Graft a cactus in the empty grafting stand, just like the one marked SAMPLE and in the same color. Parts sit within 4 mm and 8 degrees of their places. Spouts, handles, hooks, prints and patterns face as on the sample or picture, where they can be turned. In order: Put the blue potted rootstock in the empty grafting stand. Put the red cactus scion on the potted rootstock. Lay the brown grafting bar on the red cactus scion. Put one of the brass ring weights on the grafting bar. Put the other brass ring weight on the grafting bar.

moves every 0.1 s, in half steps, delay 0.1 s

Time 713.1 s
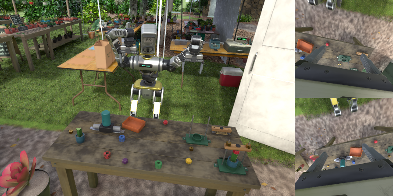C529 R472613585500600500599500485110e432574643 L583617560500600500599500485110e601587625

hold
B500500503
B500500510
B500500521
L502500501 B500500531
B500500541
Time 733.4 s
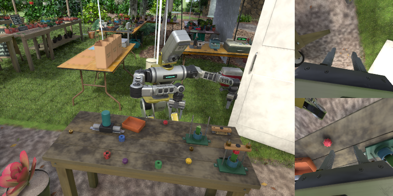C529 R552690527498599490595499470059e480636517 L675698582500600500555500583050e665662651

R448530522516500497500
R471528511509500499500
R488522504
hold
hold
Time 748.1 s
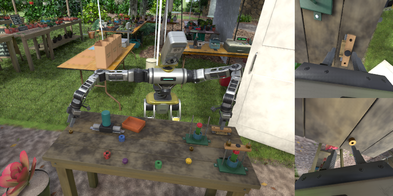C529 R377697506465591476557501418048e415640589 L634694508500600500517500598050e666617569

R526500467498492499500 L524500534500492500500 B505500484
R524500468498492499500 L523500531500492500500 B505500486
R522500472500494500500 L520502528500494500500 B504500488
R519500475500494500500 L518502523500496500500 B503500490
R516500478 L516500520501496498500 B502500492
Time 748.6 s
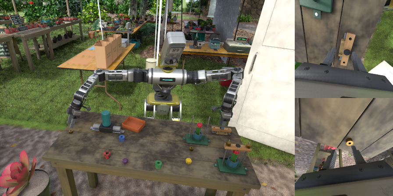C529 R378697504465590475558500419048e414639587 L635694509500600500516500599050e670623571

R513500481500496500500 L512498515500496500500 B502500495
R512500483 L511500512502496501500
R509500486500498500500 L508500509
R508498490500498500500 L506500506500498500500
L503500503
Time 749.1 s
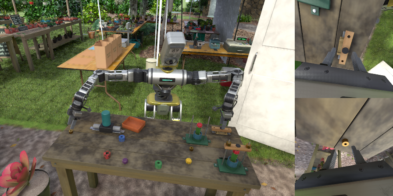C529 R380697501466590475560500420048e415639585 L637694511500600500514500599050e671626574

R501500498
hold
R501502498 L502500501
R503500499
hold
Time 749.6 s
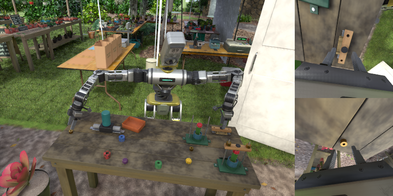C529 R381697500466590475560500420048e415639584 L638694511500600500514500599050e672627574

hold
hold
L500512500
L501524503
L501532503
L501538503
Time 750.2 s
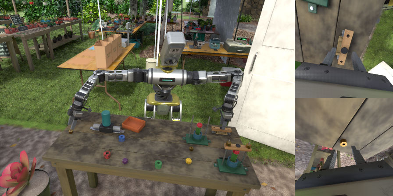C529 R381697500466590474560500420048e415639584 L638698512500600500514500599050e672628574

L502534501
L499524502
L499512502
hold
hold
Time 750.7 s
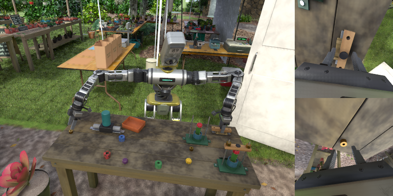C529 R381697500466590474560500420048e415639584 L638704512500600500514500599050e671628573

hold
L501500498500498500460
L501500498500498500460
L500500500500500500460
hold
hold
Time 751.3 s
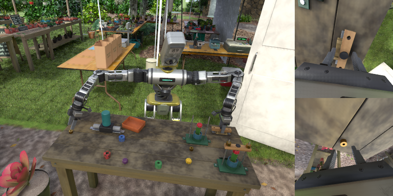C529 R381697500466590474560500420048e415639584 L638704512500600500513500599039e671628572

L500500500500500500462
hold
hold
L500492500
L500480500
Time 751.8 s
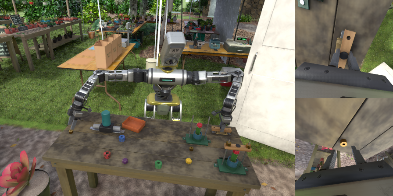C529 R381697500466590475560500420048e415639584 L638703512500600500513500599025e671628573

L498462499
L496442499
L489422494
L480410489
L467406485
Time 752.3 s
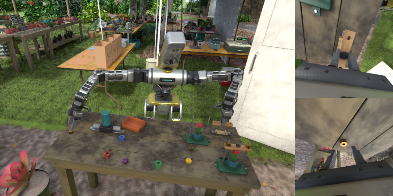C529 R381697500466590474560500420048e415639584 L636686511500600500513500599025e671623574

L457410479e476442471
L450418474e469440462
L440428471
L433436469
L424442463
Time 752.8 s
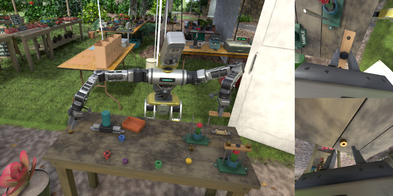C529 R381697500466590474560500420048e415639584 L619663503500600500513500599025e661606563

L421446460
L419448460
L419454460e437466449
L421464460e445488445
L431484466e456504449
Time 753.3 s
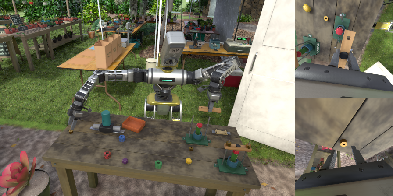C529 R381697500466590475560500420048e415639584 L598651493500600500513500599025e644595549

L448508474e468512457
L466522482e483516469
L484528490e496516482
L495524496
L500512500
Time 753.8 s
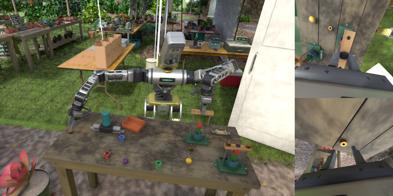C529 R381697500466590474560500420048e415639584 L590656488500600500513500599025e639598541

hold
hold
hold
R499512497 L502506501
R497522497 L502512501
R495532496 L502516501
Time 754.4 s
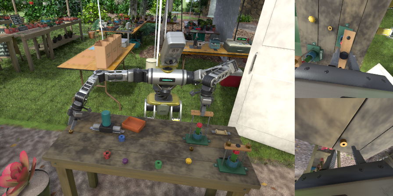C529 R380699500466590475560500420048e415640584 L590658489500600500513500599025e640599541

R494536494 L500516500
R496532494500498500500 L500520500
R497522497 L500528500
R498510499 L500532500
L500534500
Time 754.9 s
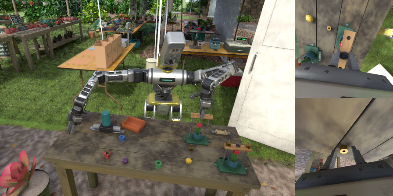C529 R379706499466590474561500420048e415640581 L590664489500600500513500599025e640601540

L500534500
L499532502
L500526500
R500500500 L502516501
L500506500
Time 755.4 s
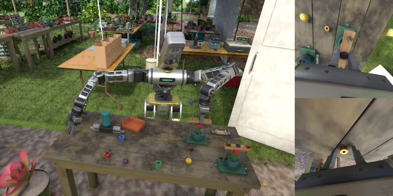C529 R379706499466590474561500420048e415640581 L590672489500600500513500599025e641603539

L500502500
hold
hold
R500500500500500500460 L500500500503502499540
R500500500500500500460 L500500500503500499540
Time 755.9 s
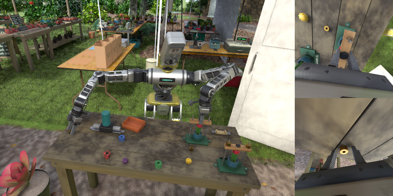C529 R379706499466590474561500420030e415640581 L590672489500600501514499599026e640603538

R500500500500500500470 L500500500500500500540
L500500500498500499523
hold
L500498500500500500500
R501498498
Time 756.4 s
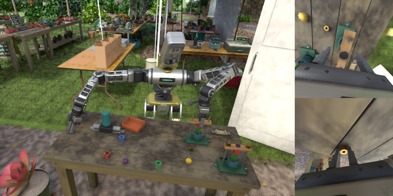C529 R379706499466590474561500420023e415640581 L590672489501600500513500599081e640603539

R501486498 L500488500
R501470498 L500474500
R504448501 L502460501
R509430499 L508452501
R518422496500498500500 L525454500e516496516
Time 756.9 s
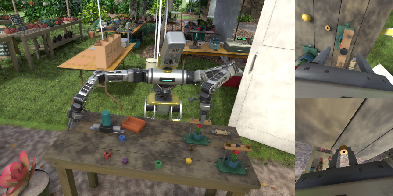C529 R381693498466590474561500421023e415639583 L592663489500600500513500599081e640600541

R530422493500496500500 L546460501
R541430491500494500500 L569468502
R553440488500494500500 L585472504
R565450484500492500500 L594480504
R576458482502490501500 L598486504
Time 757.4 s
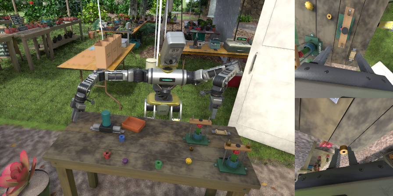C529 R393677496468590472565500424023e415637582 L610655489500600500513500599081e650602549

R585466480501488498500 L600490504
R591474480501488498500 L600492504e537526534
R600480479500488500500 L600490504e534528531
R605484477500488500500 L600492504
R607486477500486500500e512484460 L598492504
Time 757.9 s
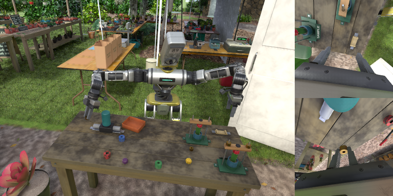C529 R419670490471590469573500432023e416635575 L638653491500600500513500599081e660608558

R609486478500486500500e515478455 L594490504
R608484480501486498500 L585492504
R608484482501486498500 L571494503
R608486486500486500500 L550494502
R609486489500486500500 L534496501
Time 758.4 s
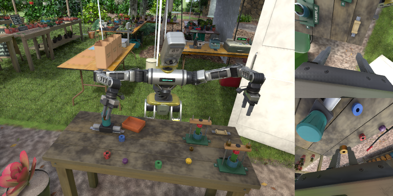C529 R449666485475590465582500442023e422630561 L659650492500600500513500599081e663611562

R609486489500488500500 L517498499
R609486489500488500500
R608486493500486500500
R609484495501486498500
R611484498501486498500e554474447
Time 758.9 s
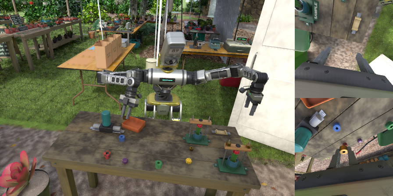C529 R482662482480591463589500454023e433626545 L661650492500600501513499599081e663611562

R610486500498486499500
R609486501498486499500
R609486503500486500500
R610486506500486500500
R611486508501486498500
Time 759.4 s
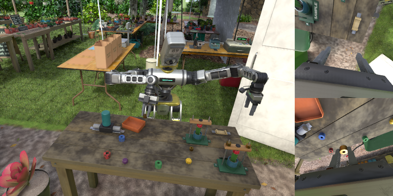C529 R510658483484590460594501465023e452620531 L661650491501600501513499599081e663611562

R609486510501486498500
R608486512500486500500
R610486512498486499500
R610486512498488499500
R609486510500488500500
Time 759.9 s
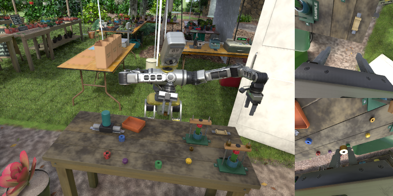C529 R540654486490591459597500477023e476615523 L661650491501600500513499599081e663611562

R609486510500488500500
R608488512498488499500
R608492512498490499500
R598498510501494498500
R582506509
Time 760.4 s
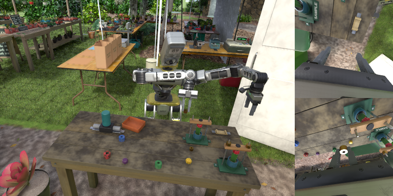C529 R570652489493591458599501485023e503613525 L661650491500600500513499599081e663611562

R553516505498498499500
R528520503
R511514499
hold
hold
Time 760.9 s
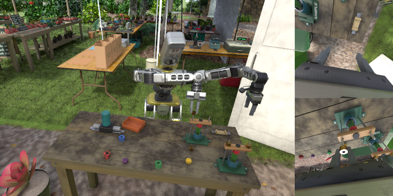C529 R578655489494590458599500486023e511615526 L661650491500600500513499599081e663611562

hold
R499506502
R499510502503500499500
R499514502
R500516500
R500520500
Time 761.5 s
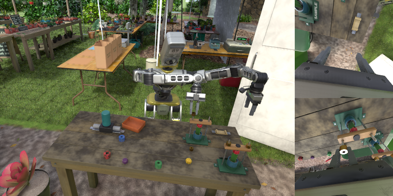C529 R578658490495591459599500486023e510616525 L661650491500600500513499599081e663611562

R500526500
R500530500
R500528500
R500522500
R498514499
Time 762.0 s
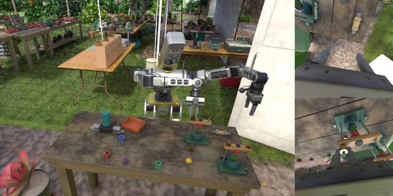C529 R578666490494591459599500486023e510620524 L661650491500600500513499599081e663611562

R500506500
hold
hold
hold
R500500500500498500524
hold
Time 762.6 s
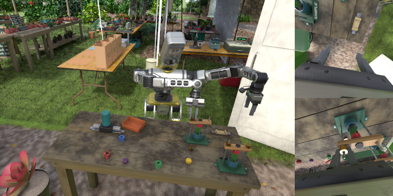C529 R578666490494591459599500486024e509620524 L661650491500600500513499599081e663611562

R500500500500500500500
hold
R499492502
R501480504
R499460510500502500500
